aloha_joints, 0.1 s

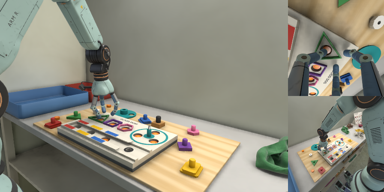R joints -13 15 115 -7 32 18, 431 94 842, 13 0 -99, 99 0 13, 48, tips 0 -35 148, 27 15 147, -27 15 147. Torso joints 164. Base. Camera -139 -562 1130, 76 60 -24, 62 -78 3
[-0.221, 0.254, 2.002, -0.123, 0.567, 0.310, 0.34, 0.000, -0.035, 0.148, 0.027, 0.015, 0.147, -0.027, 0.015, 0.147, 0.164, 0.000, 0.000, 0.000]

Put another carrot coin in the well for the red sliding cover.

[-0.221, 0.241, 1.998, -0.120, 0.584, 0.308, 0.32, 0.000, -0.031, 0.147, 0.026, 0.015, 0.147, -0.027, 0.015, 0.147, 0.164, 0.000, 0.000, 0.000]
